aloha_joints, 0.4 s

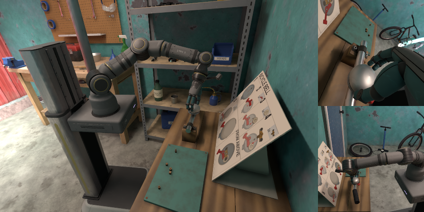R joints -39 59 -56 66 12 91 114, 520 -8 115, 0 0 -100, -52 -85 0, 55, tips 12 6 104, 20 74 105, 5 73 105. Torso joints 542. Base. Camera 479 -676 506, -16 85 -50, 99 15 -7
[-0.687, 1.023, -0.970, 1.159, 0.213, 1.581, 1.989, 0.68, 0.012, 0.006, 0.104, 0.020, 0.074, 0.105, 0.005, 0.073, 0.105, 0.542, 0.000, 0.000, 0.000]

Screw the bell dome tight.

[-0.976, 0.641, -0.983, 1.779, -0.133, 0.756, 1.347, 0.76, 0.012, 0.003, 0.104, 0.020, 0.077, 0.105, 0.006, 0.077, 0.105, 0.542, 0.000, 0.000, 0.000]
